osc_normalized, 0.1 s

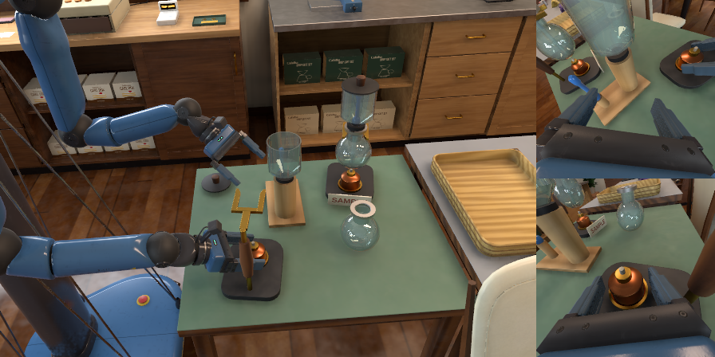R 522 -121 805, 87 25 -42, 28 -96 0, 76. L 522 107 888, 68 -41 -60, -69 -62 -36, 94. Base. Camera 552 -796 1583, 2 77 -63, 100 -6 -4

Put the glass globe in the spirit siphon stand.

[-0.077, -0.021, 0.040, 0.000, 0.000, 0.000, -0.70, 0.000, 0.000, 0.000, 0.000, 0.000, 0.000, -1.00, 0.000, 0.000, 0.000]
